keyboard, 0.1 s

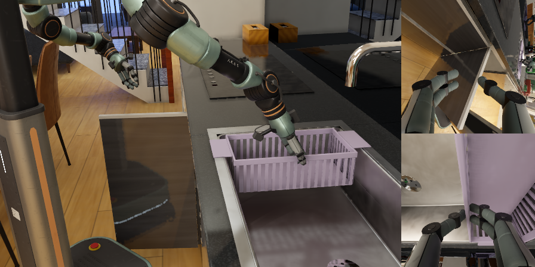R 252 506 1013, 47 88 0, -7 4 100, 3, tips 0 -10 145, 12 10 147, -12 10 146. L -305 476 1740, 60 68 -42, 35 -70 -62, 35, tips 0 26 145, 12 -25 147, -12 -26 147. Camera 1086, -2 39 92, 100 4 0

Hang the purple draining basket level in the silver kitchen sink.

R> z5 thumb 0 -1 0 index 0 2 0 middle 0 2 0
